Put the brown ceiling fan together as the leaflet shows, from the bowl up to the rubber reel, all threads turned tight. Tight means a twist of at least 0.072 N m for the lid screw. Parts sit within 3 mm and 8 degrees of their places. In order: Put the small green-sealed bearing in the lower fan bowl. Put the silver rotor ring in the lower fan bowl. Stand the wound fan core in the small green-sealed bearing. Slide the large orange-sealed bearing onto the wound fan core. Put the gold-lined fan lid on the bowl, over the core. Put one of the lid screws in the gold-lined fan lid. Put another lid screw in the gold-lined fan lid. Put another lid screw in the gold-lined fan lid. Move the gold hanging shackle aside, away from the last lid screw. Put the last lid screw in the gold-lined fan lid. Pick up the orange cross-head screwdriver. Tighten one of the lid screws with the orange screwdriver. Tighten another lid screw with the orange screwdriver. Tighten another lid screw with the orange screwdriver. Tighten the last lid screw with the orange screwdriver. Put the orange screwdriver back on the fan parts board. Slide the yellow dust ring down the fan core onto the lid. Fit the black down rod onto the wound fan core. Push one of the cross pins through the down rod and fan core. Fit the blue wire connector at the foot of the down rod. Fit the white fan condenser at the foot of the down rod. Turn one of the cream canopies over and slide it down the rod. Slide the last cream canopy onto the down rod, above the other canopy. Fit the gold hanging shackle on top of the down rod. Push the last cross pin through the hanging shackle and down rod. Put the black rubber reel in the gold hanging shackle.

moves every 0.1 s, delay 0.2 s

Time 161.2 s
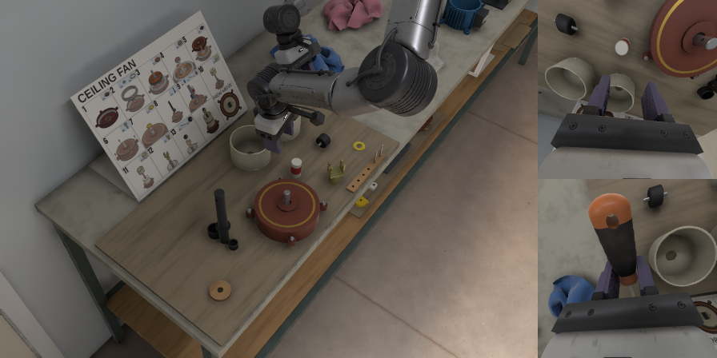C551 R524749535540583462433499426029e561691609 L507741477509599509449512415049e552653426

L529484546513505520500
R499500500499500499500 L528483546513504521500
L529482545512504521500
L529482544511504521500
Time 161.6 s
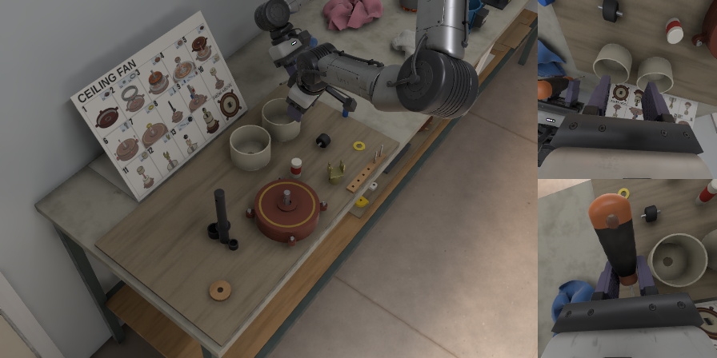C551 R523746535549575455432500426029e560691609 L520734497480594528440511421049e568654424

L528482545511503521500
L523486539509503518500e535512516
L516492530506502514500e525511515
L506499519504501509500e514510513
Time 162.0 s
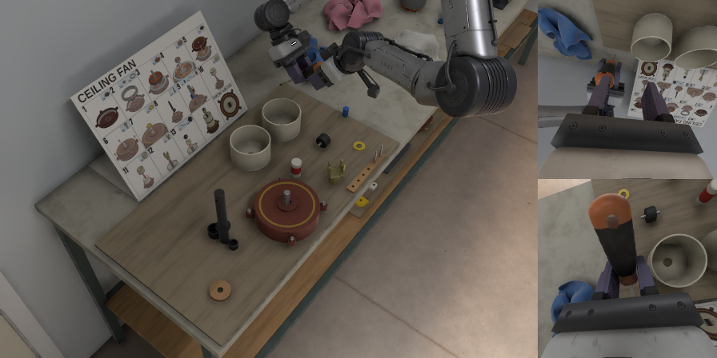C551 R523746534549574455432500427029e560691609 L531727514458580542434505425049e586658428

L498505511e504509509
L495506505
L497504502
hold
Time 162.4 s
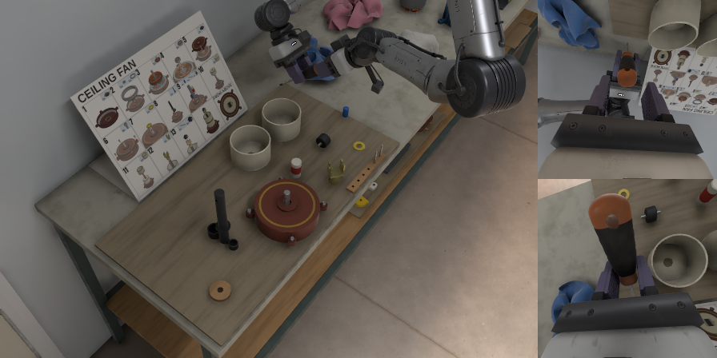C551 R523746534549575455432500427029e560691609 L534726524448570548432500427049e593663434

hold
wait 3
L497505503499500500496
L493510507
L489515511
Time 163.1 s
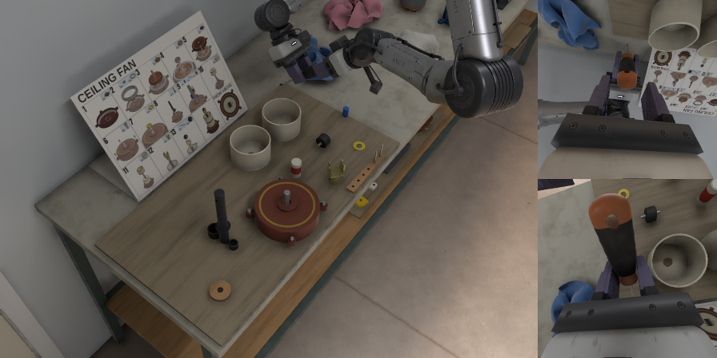C551 R523746534549575455432500427029e560691609 L534727525448571548432500427049e593664435

L487518512500500499500
L487519512
L488517511
L492512508
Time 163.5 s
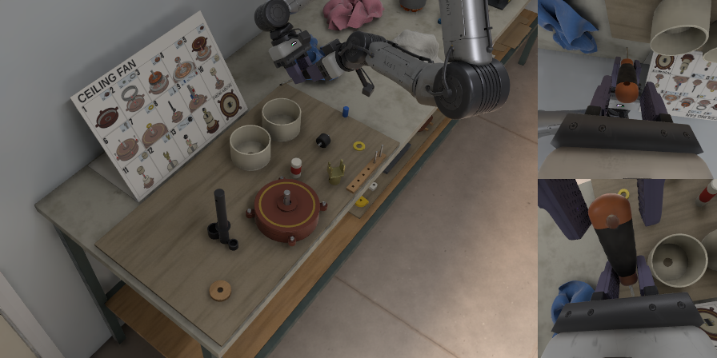C551 R523746534549575455432500427029e560691609 L529733529448571548432500427045e589669440

L496507504
L498503501
hold
hold
